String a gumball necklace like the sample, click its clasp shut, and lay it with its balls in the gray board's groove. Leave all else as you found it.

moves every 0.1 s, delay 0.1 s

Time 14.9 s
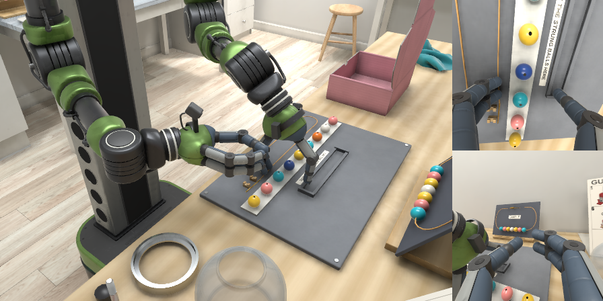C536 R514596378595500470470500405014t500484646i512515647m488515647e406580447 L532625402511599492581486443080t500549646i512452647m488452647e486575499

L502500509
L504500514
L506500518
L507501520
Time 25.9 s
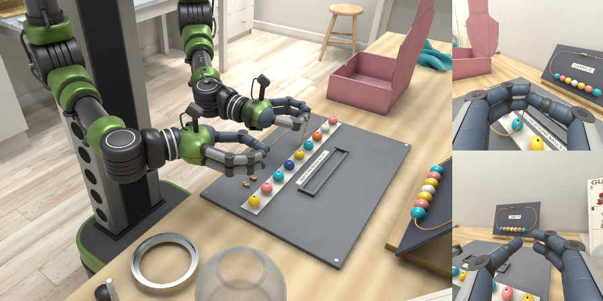C536 R514596378595500470470500405014t500484646i512515647m488515647e406580447 L547606427600507502502494400000t500506629i512495630m488495630e478580526

L505525505
L502518502
L500510501
hold
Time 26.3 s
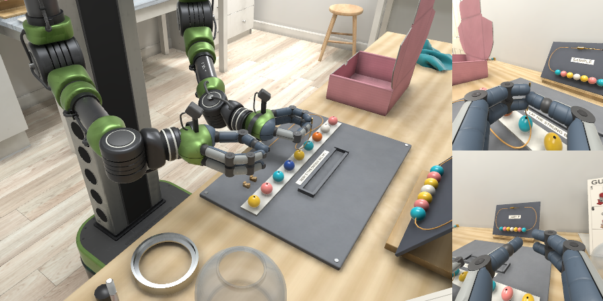C536 R514596378595500470470500405014t500484646i512515647m488515647e406580447 L550614429600500497497500400000t500506628i512495630m488495630e478580526

hold
hold
L500501501
L500503501
L500506501
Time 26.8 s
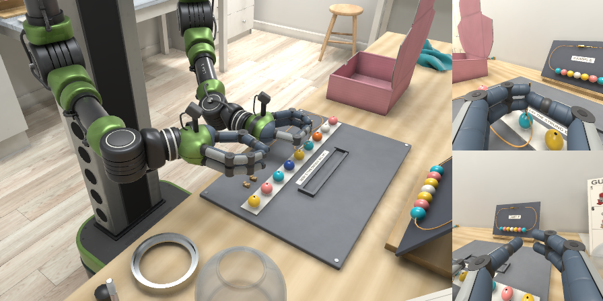C536 R514596378595500470470500405014t500484646i512515647m488515647e406580447 L550615429600500497497500400000t500506628i512495630m488495630e478580526

L499507501
L499508501
L499508501
L500506501
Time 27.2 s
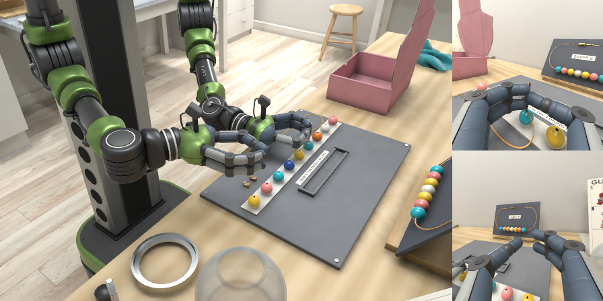C536 R514596378595500470470500405014t500484646i512515647m488515647e406580447 L550617429600500497497500400000t500506628i512495630m488495630e478580525

L500503501
hold
hold
hold
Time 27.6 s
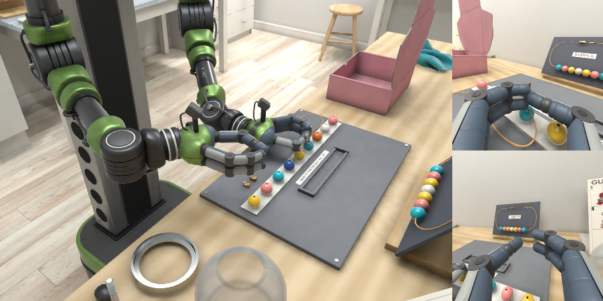C536 R514596378595500470470500405014t500484646i512515647m488515647e406580447 L550619429600500497497500400000t500506628i512495630m488495630e478580524

Lt500499499i500501499m500501499
Lt500503500i500497500m500497500
Lt500508501i500492500m500492500
Lt500510501i500490500m500490500
hold
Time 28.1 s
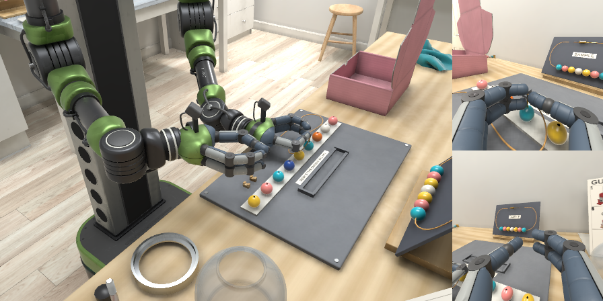C536 R514596378595500470470500405014t500484646i512515647m488515647e406580447 L550619429600500497497500400003t500511629i512491630m488491630e478580524

hold
hold
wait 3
L496499501
L490498501
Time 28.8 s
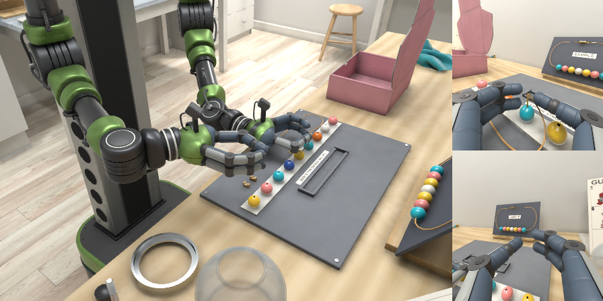C536 R514596378595500470470500405014t500484646i512515647m488515647e406580447 L550619429600500497497500400014t500516629i512485630m488485630e478580524

L483494501
L477488501
L475478501
L475468501
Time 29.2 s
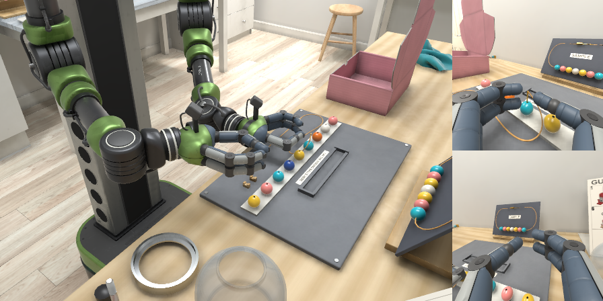C536 R514596378595500470470500405014t500484646i512515647m488515647e406580447 L544616429600500497497500400014t500516629i512485630m488485630e478580525

L481468501
hold
L495490501
hold
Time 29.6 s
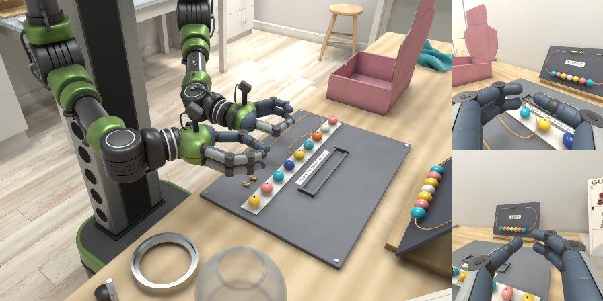C536 R514596378595500470470500405014t500484646i512515647m488515647e406580447 L539608429600500497497500400014t500516629i512485630m488485630e477580530

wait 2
Li500500501m500500501
Lt500507507i500494507m500494507
Lt500525516i500476516m500476516
Lt500546517i500460516m500460516
